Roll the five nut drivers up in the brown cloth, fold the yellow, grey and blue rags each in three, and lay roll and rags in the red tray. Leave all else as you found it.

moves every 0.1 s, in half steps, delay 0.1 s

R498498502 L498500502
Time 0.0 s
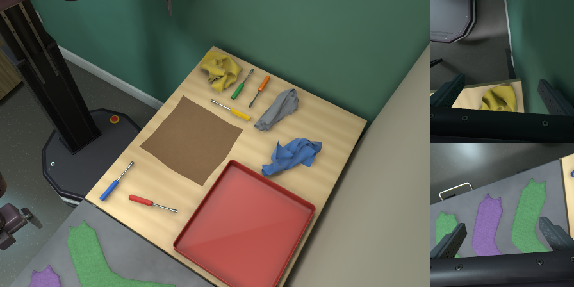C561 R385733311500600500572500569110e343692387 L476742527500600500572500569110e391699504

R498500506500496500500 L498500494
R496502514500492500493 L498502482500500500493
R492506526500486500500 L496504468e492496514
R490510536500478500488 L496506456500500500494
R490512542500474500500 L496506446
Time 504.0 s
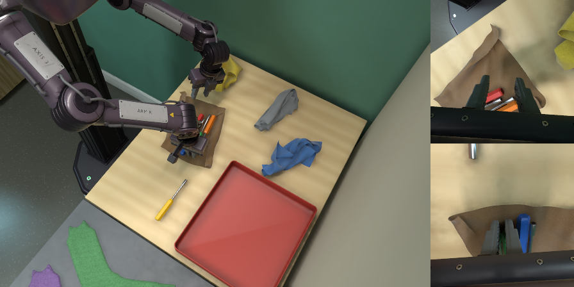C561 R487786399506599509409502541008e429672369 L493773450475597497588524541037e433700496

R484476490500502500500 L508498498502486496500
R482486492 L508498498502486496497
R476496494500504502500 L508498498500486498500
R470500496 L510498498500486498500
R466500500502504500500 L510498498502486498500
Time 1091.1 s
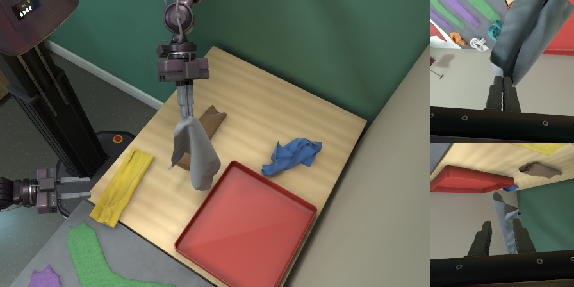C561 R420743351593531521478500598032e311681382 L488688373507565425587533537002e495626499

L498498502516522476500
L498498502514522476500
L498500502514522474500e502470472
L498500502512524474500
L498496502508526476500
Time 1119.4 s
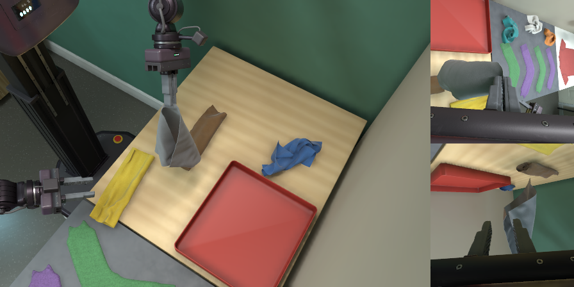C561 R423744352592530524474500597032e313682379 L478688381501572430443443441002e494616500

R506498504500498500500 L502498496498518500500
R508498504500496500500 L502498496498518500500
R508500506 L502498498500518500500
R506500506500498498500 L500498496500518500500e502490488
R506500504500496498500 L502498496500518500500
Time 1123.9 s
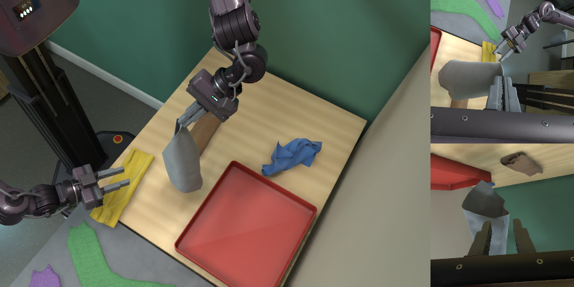C561 R443746361585527545454500589032e329691368 L485688369434572479426443537002e491607453

hold
hold
hold
hold
hold
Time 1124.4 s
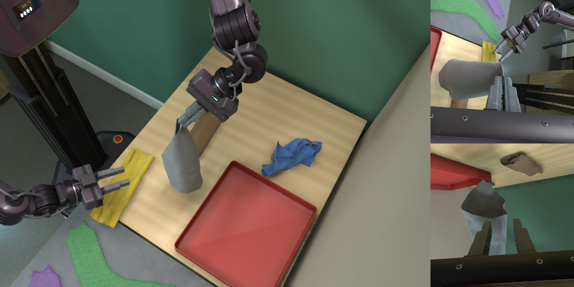C561 R443746361585527545454500589032e329691368 L485688369434572479426443537002e491607453

hold
hold
hold
hold
hold
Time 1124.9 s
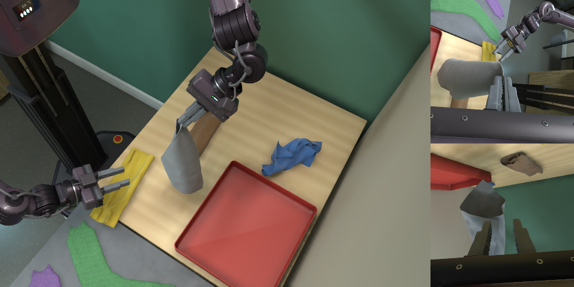C561 R443746361585527545454500589032e329691368 L485688369434572479426443537002e491607453

hold
hold
hold
hold
hold
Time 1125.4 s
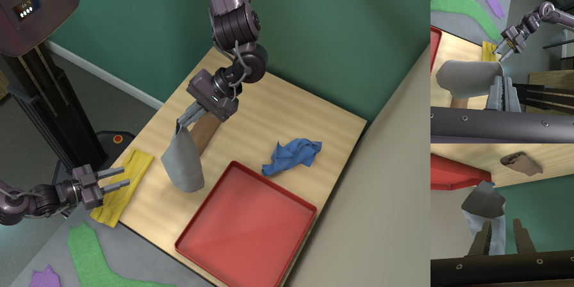C561 R443746361585527545454500589032e329691368 L485688369434572479426443537002e491607453

hold
hold
hold
hold
hold
hold
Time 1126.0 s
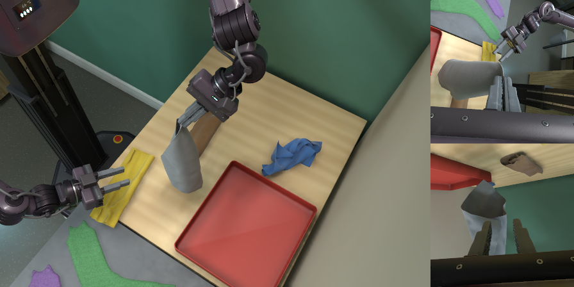C561 R443746361585527545454500589032e329691368 L485688369434572479426443537002e491607453

hold
hold
hold
L498500504500496500500
R498498502 L498500506498492502500
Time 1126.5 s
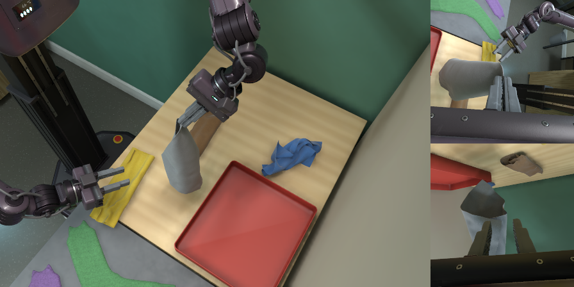C561 R443746361585527545454500589032e329691368 L485688369434572479426443537002e491607453

R496498502500502500500 L498498506498486502500
R496498502500504500500 L498498508498482504500
R496498500498504500500 L498498510498480504500
R496496500498504500500 L498498510496478504500
R496496500500504500500 L498498508496476504500
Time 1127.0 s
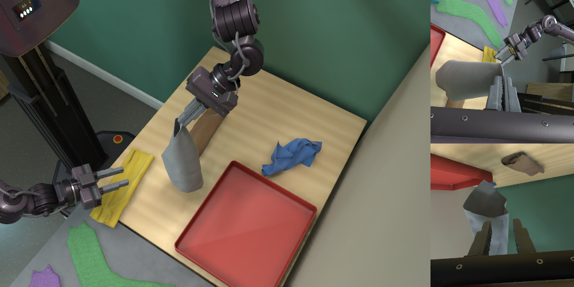C561 R443746361586527543456500590032e327691369 L485688370436570469423442527002e494609462

R496498500500504500500 L498500508498476504500
R496498500500504500500 L496500508498478504500
R494498500500504500500 L496498508496478504500
R494498498500504500500 L498498508496476504500
R494498500500504498500 L498498508498476504500
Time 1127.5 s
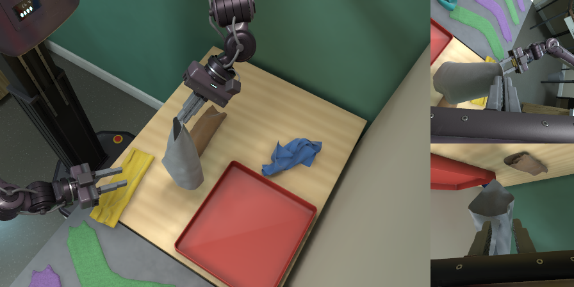C561 R442745361588528539459500591032e326691371 L484688371442567454421439512002e497614475

R496496500500504498500 L498498508498478504500
R496496500500504500500 L498498508496478504500
R496498498500504500500 L498498508494476504500
R494498500500504500500 L498500510494476504500
R494498500500504500500 L498498510494478504500
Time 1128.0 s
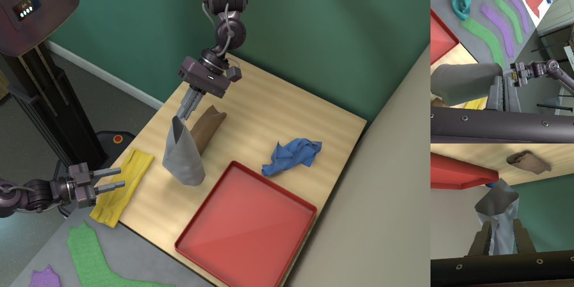C561 R441745360589527536463500593032e324690373 L484688373451563439423437496002e497619487

R494498500500504500500 L498498510494478504500
R494498498500504500500 L496498508494478502500
R494498498500504500500 L498498508494478502500e494506530
R494498498500504500500 L498500508494478504500
R496498500500504500500 L498498508494478504500
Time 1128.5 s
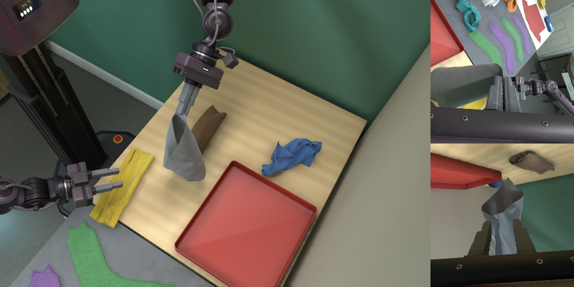C561 R440744359590527533466500594032e323690376 L484688375464558427427434484002e495623498

R496498500500504500500 L498500510494478502500
R494496498500504500500 L498498510494476502500
R494496498498504500500 L498498510494476502500
R494498498498504500500 L498498508494478502500
R494498498500504500500 L498500510494478502500
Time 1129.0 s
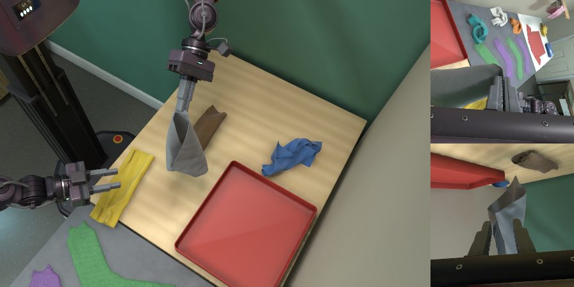C561 R439744359592528529470500595032e322689378 L484688377479553418434431472002e493626507

R494498498500506500500 L498500508492478500500
R494498498500506500500 L498498508492478500500
R494496500500504498500 L498498510492478500500
R494496498500504498500 L498498510492478500500
R494498498500504500500 L498500510492478500500
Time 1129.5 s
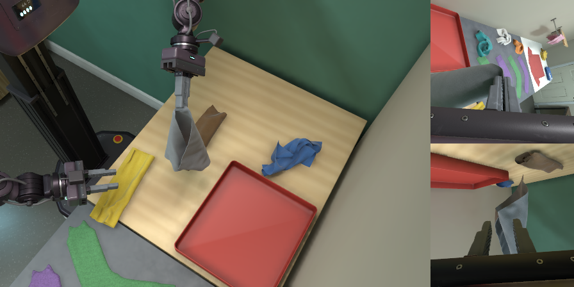C561 R437744358593527525474500597032e320688381 L484688380497547412441428464002e490630512

R494498498500504500500 L498500510492478500500
R494496500500504500500 L498498508494480500500
R494496500500504500500 L498498506496486500500
L498500506496490500500
hold
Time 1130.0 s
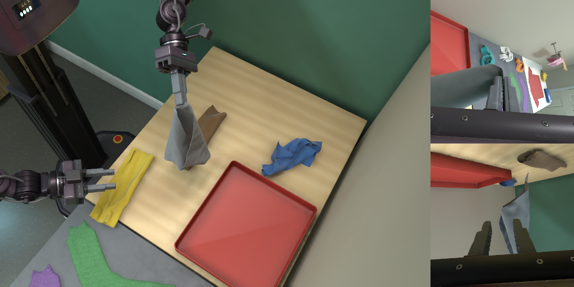C561 R436743357594527522478500597032e319687383 L484688382513542410448426458002e488633515

hold
L498498500
hold
hold
hold
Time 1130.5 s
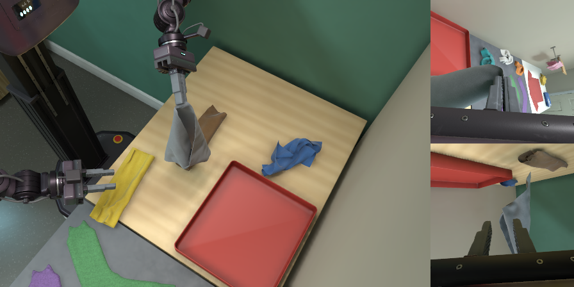C561 R436743357594527521478500598032e319688384 L484688382515541410449425458002e488634515

hold
hold
hold
hold
hold
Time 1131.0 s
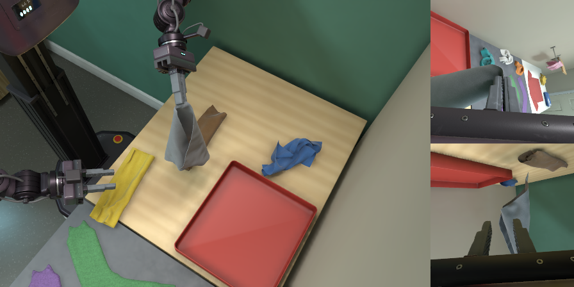C561 R436743357594527521478500598032e319687384 L484688382515541410449425458002e488634515

hold
hold
hold
hold
hold
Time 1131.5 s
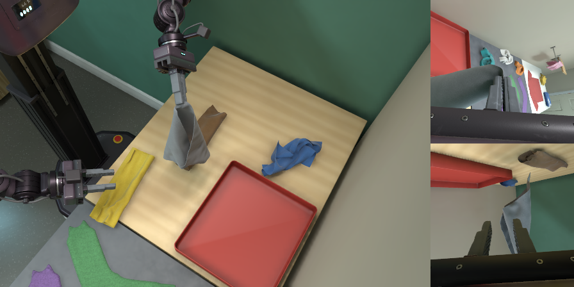C561 R436743357594527521478500598032e319687384 L484688382515541410449425458002e488634515

hold
hold
hold
hold
hold
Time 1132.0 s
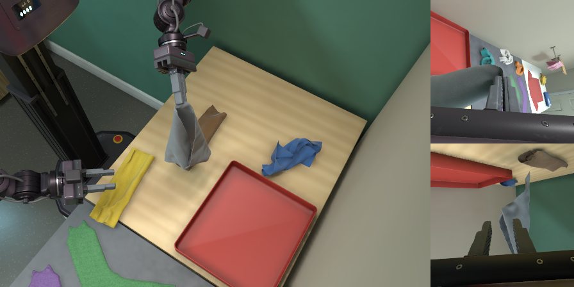C561 R436743357594527521478500598032e319687384 L484688382515541410449425458002e488634515

hold
hold
hold
hold
hold
